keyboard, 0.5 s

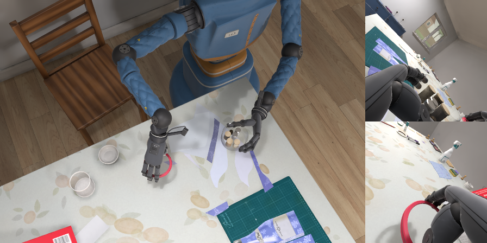R -117 1497 517, 0 100 -1, -33 -1 -94, 96, tips 16 -18 119, 29 105 124, 6 105 125, -17 98 121. L 188 1497 631, -91 0 -41, -41 0 91, 93, tips 17 11 123, 28 -100 124, 6 -98 124, -17 -91 121. Camera 1640, -2 91 42, 100 2 0

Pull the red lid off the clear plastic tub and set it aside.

R> a78 f71 s27 q2 x6 L> x15
